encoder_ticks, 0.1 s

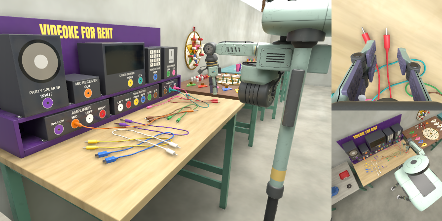R joints 102 110 -84 105 107 -98 157, 517 -361 76, -14 -7 -99, -44 90 0, 36. Torso joints 560. Base. Camera 93 906 369, 49 -82 -31, -86 -52 1
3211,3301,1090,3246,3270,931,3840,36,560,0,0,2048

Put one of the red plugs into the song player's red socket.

3198,3275,1061,3262,3237,950,3843,24,560,0,0,2048
